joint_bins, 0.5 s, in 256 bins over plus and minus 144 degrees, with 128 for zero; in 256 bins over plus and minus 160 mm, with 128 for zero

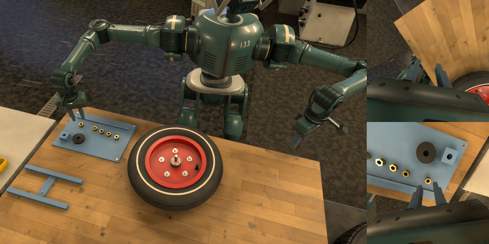R joints 107 102 -112 93 -93 85 -27, 304 -594 69, 0 1 -100, 34 -94 -1, 27. L joints 100 61 -88 111 -81 98 90, 418 269 195, 0 -1 -100, 63 -78 1, 39. Torso joints 400. Base. Camera 981 -126 894, -65 -2 -76, -8 100 5

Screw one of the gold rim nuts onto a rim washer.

126 127 125 127 129 123 126 62 128 128 128 128 128 128 128 91 128 128 128 128
